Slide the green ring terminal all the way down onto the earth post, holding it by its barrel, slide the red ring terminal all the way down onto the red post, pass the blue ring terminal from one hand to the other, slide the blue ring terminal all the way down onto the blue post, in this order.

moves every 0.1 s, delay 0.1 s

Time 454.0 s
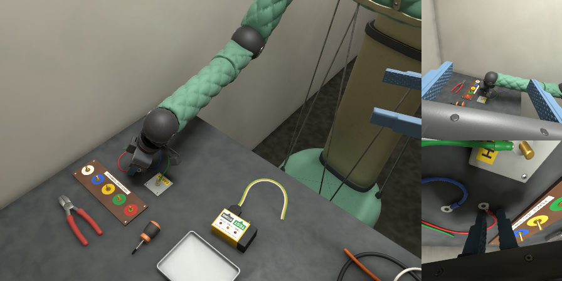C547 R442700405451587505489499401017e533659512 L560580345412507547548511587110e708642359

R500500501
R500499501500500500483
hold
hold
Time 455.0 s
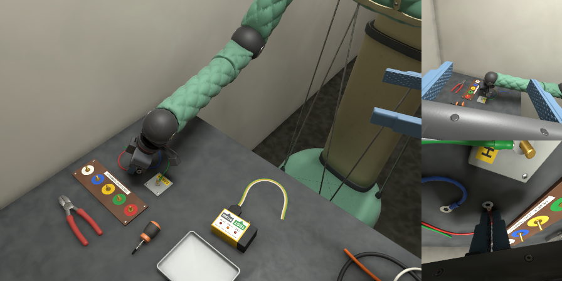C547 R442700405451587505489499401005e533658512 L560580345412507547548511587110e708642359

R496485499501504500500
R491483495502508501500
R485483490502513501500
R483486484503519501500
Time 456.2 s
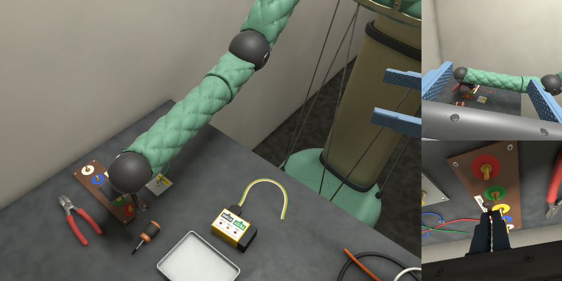C547 R440690380467584543426505433005e529635462 L560580345412507547548511587110e708642359

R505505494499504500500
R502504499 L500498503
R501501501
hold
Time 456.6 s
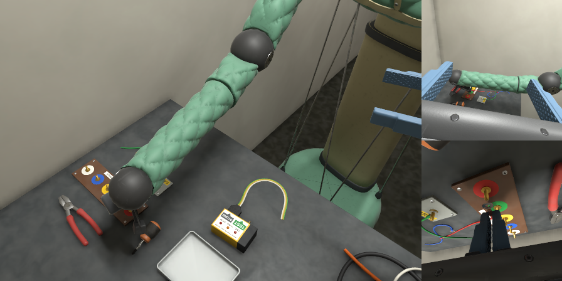C547 R443693376471584546420505440005e530631456 L560579345412507547548511587110e708642359

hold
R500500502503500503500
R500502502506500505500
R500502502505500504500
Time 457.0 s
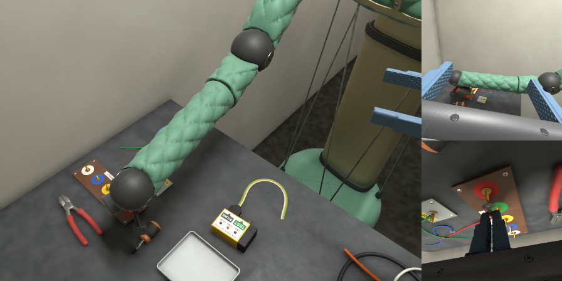C547 R443693376469583547420505440005e530630456 L560579345412507547548511587110e708642359

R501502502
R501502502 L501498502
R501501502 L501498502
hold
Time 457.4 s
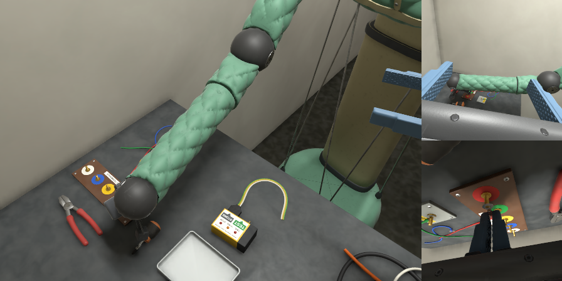C547 R443695377466579551420505440005e530629454 L560580345412507548548511587110e708642359

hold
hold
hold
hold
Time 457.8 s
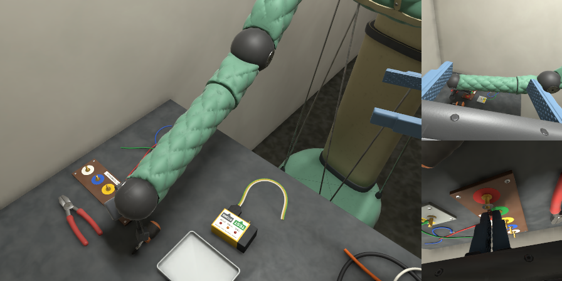C547 R443696377467579551420505440005e530629454 L560580345412507547548511587110e708642359

hold
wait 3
R500499502
R500501502
R500503502
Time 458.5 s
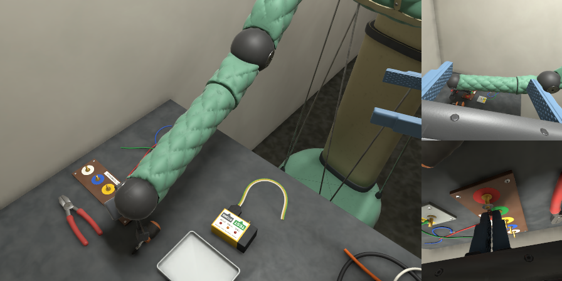C547 R443696377467579551420505440005e530629454 L560580345412507547548511587110e708642359

R500503502
R500503502
R500503502
R500502502
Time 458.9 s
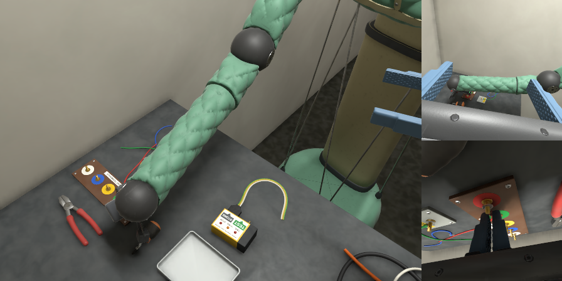C547 R443698377467579551420505440005e529628453 L560580345412507547548511587110e708642359

hold
hold
hold
R500498502500500500512
hold
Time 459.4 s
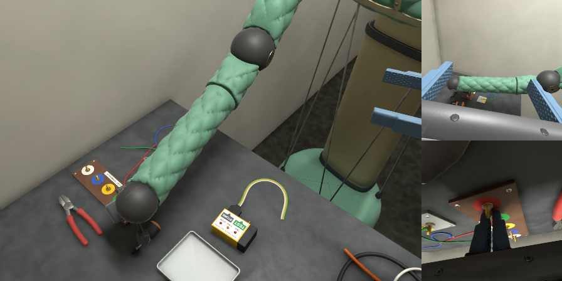C547 R443699377467579551420505440005e529628453 L560580345412507547548511587110e708642359

hold
hold
hold
hold
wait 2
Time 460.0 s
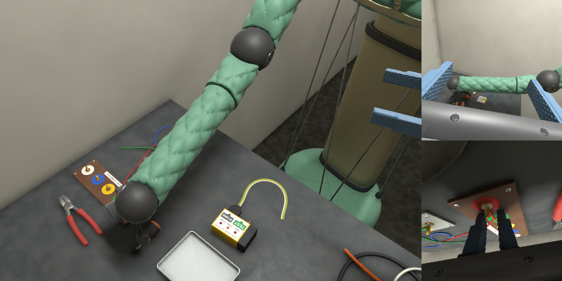C547 R443699377467579551420505440017e529627453 L560580345412507547548511587110e708642359

R502498502
hold
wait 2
R501495501 L497502504499500500460
R502491499499500500505 L493506506499501499460
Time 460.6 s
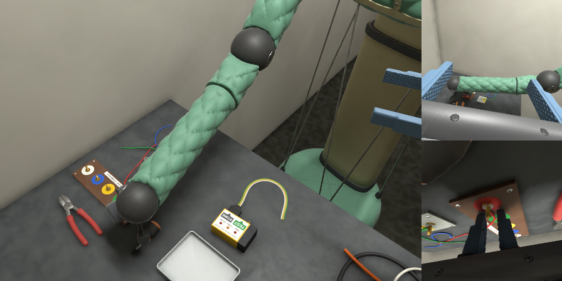C547 R443699377467579551420505440017e530628453 L560580345412507547548511587110e708642359

R503486498 L487512510499502498460
R502482498499498499500 L480519513498502497460
R497478499496494499500 L473527517497502495460
R491475503493490498500 L469533520496503495466
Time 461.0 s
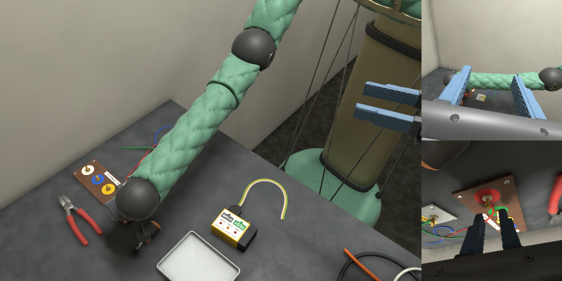C547 R444694375466580549421504439022e530629454 L554586349414510549550511586051e705642358

R483475510489484497500 L467535522496503495500e472508498
R476476515486479497500 L467534522497503494500e470508499
R472476517484475498500e487520544 L467534522496503494500
R470475518483473499500 L467534521496504494500
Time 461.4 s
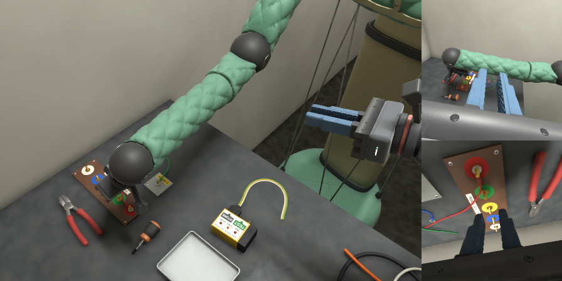C547 R437683378461588527437496422022e530640469 L540601357417519553555511583017e695645357

R470476518484473501500 L467535520497504494500
R471475517484474503500 L468535520496503495500
R474477516485477504500 L468535520496503495500
R479480514488481504500 L467535520496503494500
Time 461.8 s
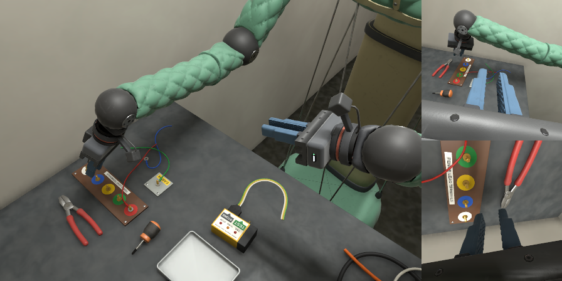C547 R424673385456589488473475407022e525647490 L525617366422529556561511579017e683648357

R487487509492487503500 L467533520496503495500
R491491506494492502500 L467535521497503495500
R496496503497496501500 L468535521497503494500
L467535521496504494500
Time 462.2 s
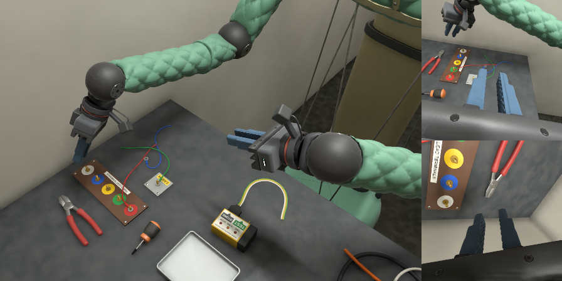C547 R417667389457584467495461408022e521649501 L510634375428538558566509575017e669650359

L468534520496504495500
R501498502 L467534521496503495500
R501498502 L467534521496503494500
L468534520496504494500
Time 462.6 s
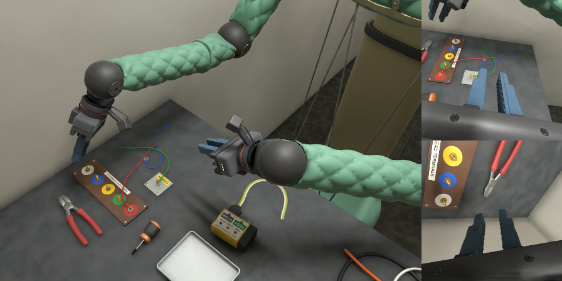C547 R416667389457584466496460408022e521649501 L494650384435546560571508570017e653652363

L468534520496504495500
L468534520496503495500
L467535521496503495500
L467534520496503495500
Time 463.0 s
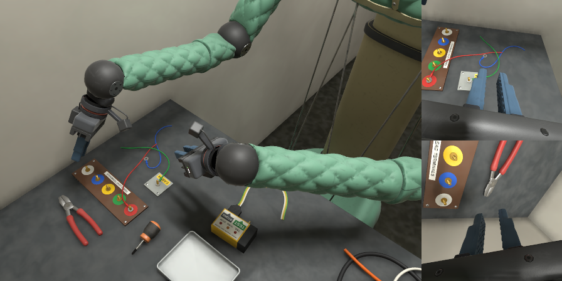C547 R416667389457584466496460408022e521649501 L480666392443555561575505565017e637651367

L468534520497503494500
L470533519497503495500
L473529518497503496500
L477526517497502497500
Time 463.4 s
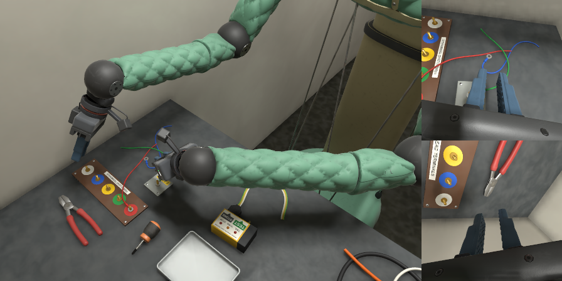C547 R416667389457584466496460408022e521649502 L465682401451562562579502561017e619649374

L483519514498501498500
L489514511
L494507507499500500500
L498503504
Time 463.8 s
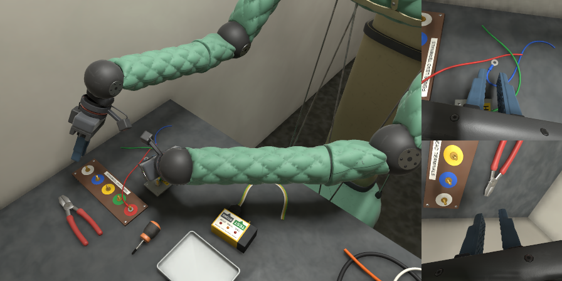C547 R416667390458584466496460408022e521649502 L456692407455565561581500559017e608647381

L500500501
hold
L501498500
hold
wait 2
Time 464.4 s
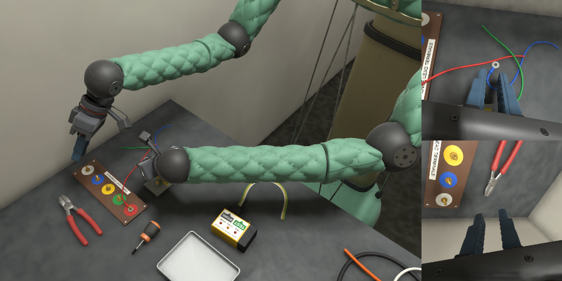C547 R416667390458584466496460408022e521649502 L455693409455565561581501559017e607647382

R502498499 L502497500
R502499498 L503496499
hold
hold
hold
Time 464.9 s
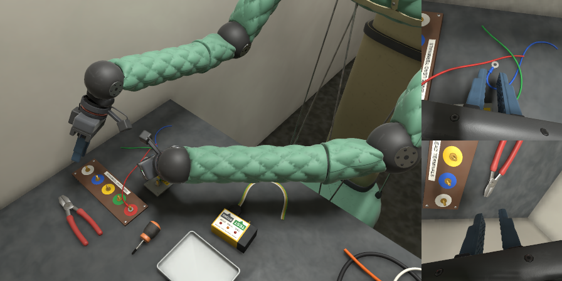C547 R416667389458584466496460408022e521649501 L456693408455565561581501559017e607647381

L500501503500501500500
L498505505501502500500
L495509508501502500500
L493511510501502500500
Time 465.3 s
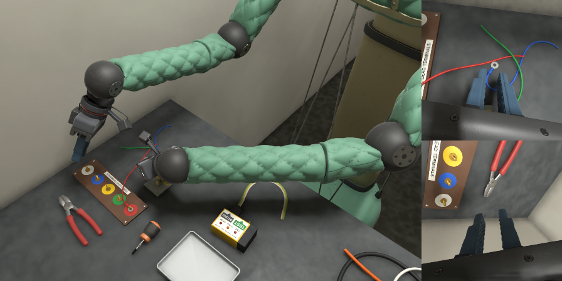C547 R416667389457584466496460408022e521649501 L455694410456565562582500558017e606647382

L494510510501502500500
L496507507
L498504505
R502498499 L500501503
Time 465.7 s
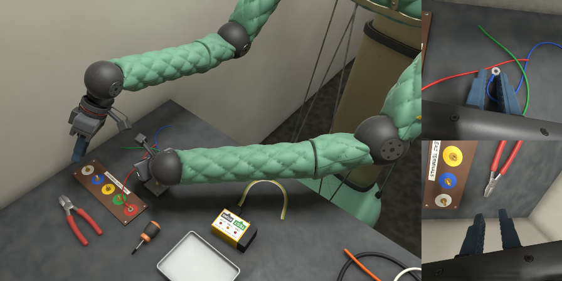C547 R416667389458584466496460408022e521649501 L452699414458564564583499556017e601646386

hold
hold
L501498500500500500483
hold
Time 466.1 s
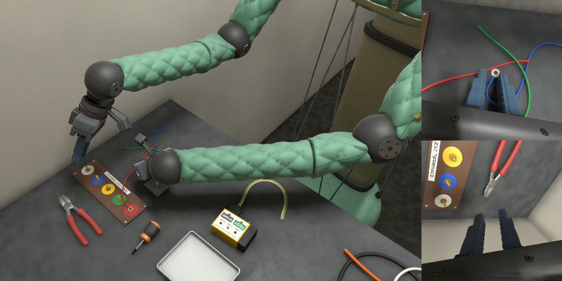C547 R416667389457584466496460408022e521649501 L451700414458564564583499556017e600646387

hold
hold
hold
hold
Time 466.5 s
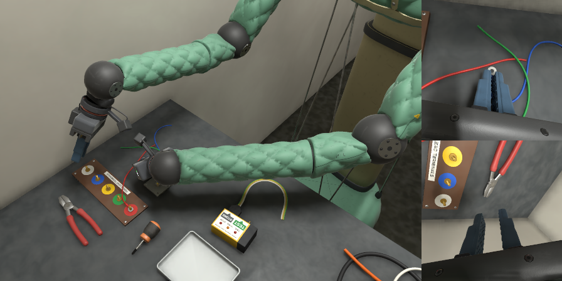C547 R416667389457584466496460408022e521649501 L451700414458564564583499556005e600646387

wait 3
R502498500501498501500
R502497500502496502500
R502497500503494502500e497496492
R502498500504493502500e500497489
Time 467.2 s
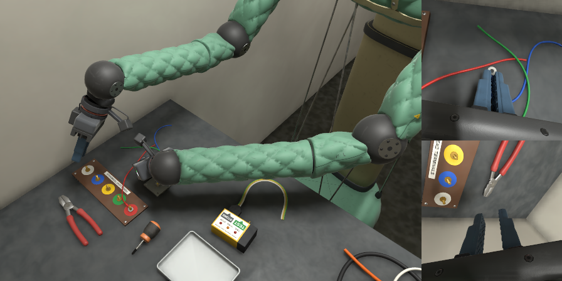C547 R416667389457584466501462407022e521649502 L451700414458564564583499556005e600646387

R503498499504492503500e500497490
R502497499505490503500e500497491
R502497500505489504500e500497490
R503498500506487504500e501497490
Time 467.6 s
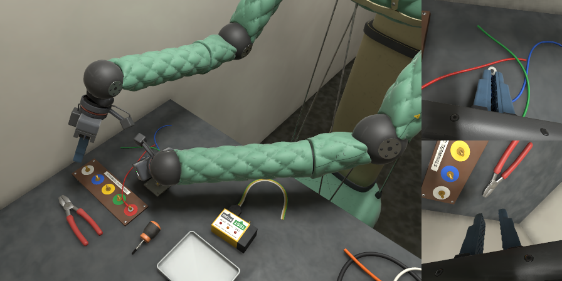C547 R417667389459584465515469406022e522649500 L451700414458564564583499556005e600646387

R504498500507486505500e501497490
R503498500507485505500e501497489
R503498500507483505500e501497488
R504498499508482506500e502497488
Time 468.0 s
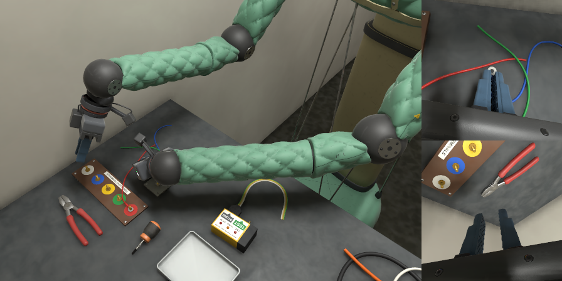C547 R418667389461585465538480410022e524650498 L451700414458564564583499556005e600646387

R504498500509481506500e502497488
R504498500508481506500e502497487
R504498500508480507500e503497487
R504499500509479507500e502497488
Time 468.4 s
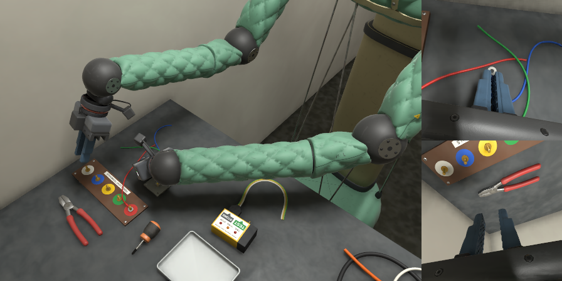C547 R419667389463586464564495423022e527651495 L451700414458564564583499556005e600646387

R504499500509479507500e502497487
R505499500508479507500e503497487
R505499500508478507500e503497488
R505499501509478507500e502496488
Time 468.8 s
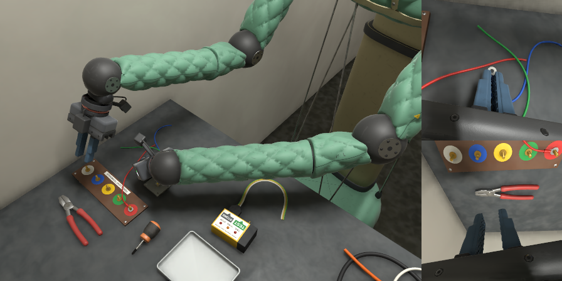C547 R420667389466587464585512449022e530651491 L451700414458564564583499556005e600646387

R505500501508477507500e502496487
R505500500508477507500e503497487
R506501501508478507500e502497488
R506500501507478507500e502496489
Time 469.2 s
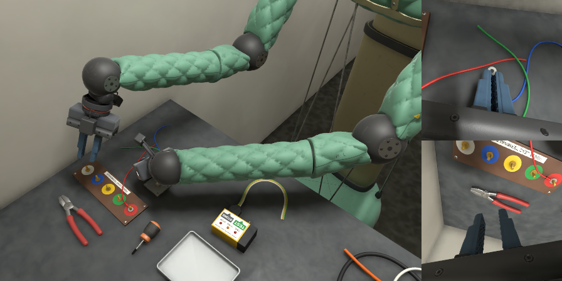C547 R422668389470588463595526483022e533652488 L451700414458564564583499556005e600646387

R506500501507478507500e502496489
R505501501506480506500e502496489
R505501501506480506500e501496489
R505501500506481506500e501496490
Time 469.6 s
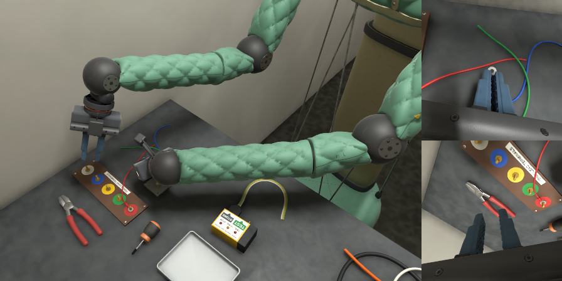C547 R424669390473589463592535518022e537652485 L451700414458564564583499556005e600646387

R506501501505482506500e501497491
R505501501504483505500e501496491
R505501501504485505500e500496491
R505501501504485505500e499496492
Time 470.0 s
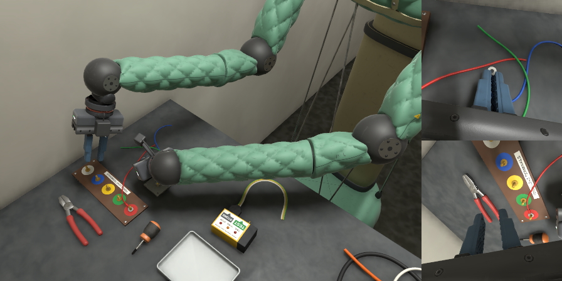C547 R425670390476589462580540544022e539652482 L451700414458564564583499556005e600646387

R505501501503486504500e499496493
R504500501503488503500e498496493
R503500501502490503500e497496493
R503499500502492503500e497496494
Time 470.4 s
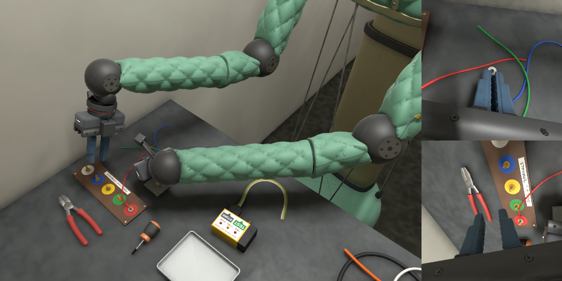C547 R427671390478590462567542561022e541652480 L451700414458564564583499556005e600646387

R503499500502493502500
R503499500501495502500e496496495
R502499501500497501500
hold
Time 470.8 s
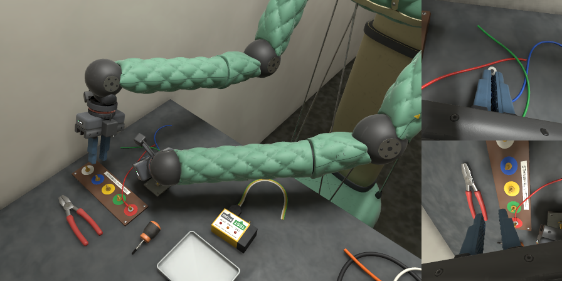C547 R428672390479590461560543568022e542652479 L451700414458564564583499556005e600646387

hold
hold
R501499501502498500500 L501496500
R502499502504495499500 L501493500
R503500503507491498500 L501490499499499500500
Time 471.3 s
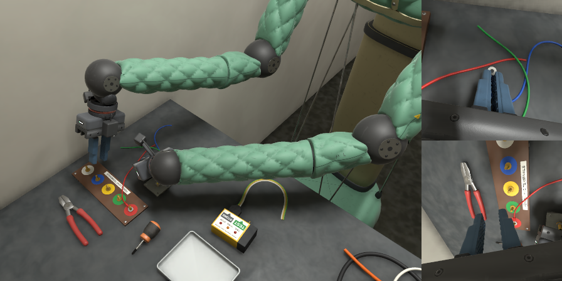C547 R428672390480590462559542569022e542652479 L451700414458564564583499556005e600646387

R503501505510486497500 L499486497499497500500
R503501507513482495500e468481497 L496484493499494499500e494493494
R505502507514479492500e466478494 L493485488498490498500
R505502507514477491500e464476495 L488487481497485497500
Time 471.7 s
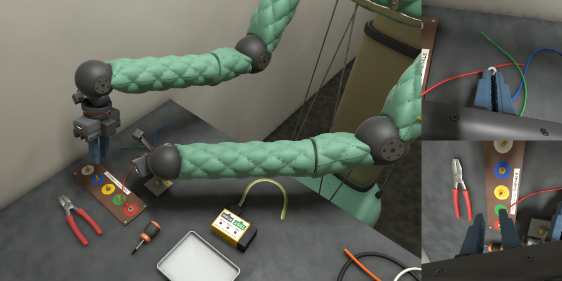C547 R429673392491596473545528585022e533648481 L450695413455565561580499560005e601646385

R505504507512478491500e467476495 L485490478496480497500
R504507507510482492500e473478494 L483490475496477498500
R505509505507487494500 L484493475497477498500
R505511503504492496500 L487494478498480499500
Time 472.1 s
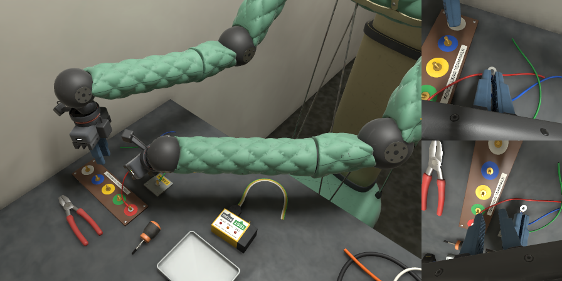C547 R430676395510599492517507598022e522641480 L443691403444570543560499580005e602645383

R504510501501496498500 L489494482498484500500
R504508500 L493495488498489500500
R503505500500500500500 L497496493499493500500
L499498497
